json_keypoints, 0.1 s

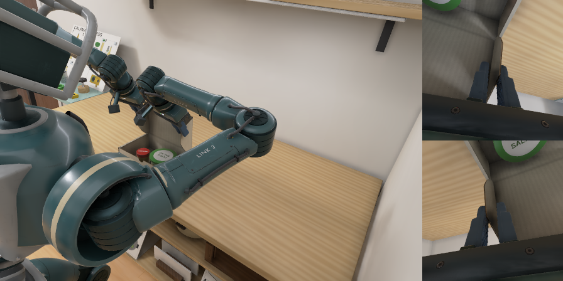R 446 -36 167, 51 -7 -86, 13 99 -1, 14. L 446 148 165, 52 8 -85, -15 99 0, 13. Base. Camera -145 -535 597, 72 47 -51, 59 -81 8
{"right": {"points": [385.0, -26.6, 269.7, 443.4, -52.4, 166.7, 447.8, -18.8, 166.4]}, "left": {"points": [384.3, 139.2, 267.4, 443.9, 164.9, 165.1, 448.7, 132.0, 165.1]}, "base": [0.0, 0.0, 0.000]}

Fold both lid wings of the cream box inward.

{"right": {"points": [384.8, -26.4, 269.8, 443.2, -52.4, 166.8, 447.9, -18.3, 166.6]}, "left": {"points": [384.0, 139.4, 267.6, 443.2, 165.4, 165.1, 448.5, 131.4, 165.3]}, "base": [-0.1, 0.1, 0.000]}
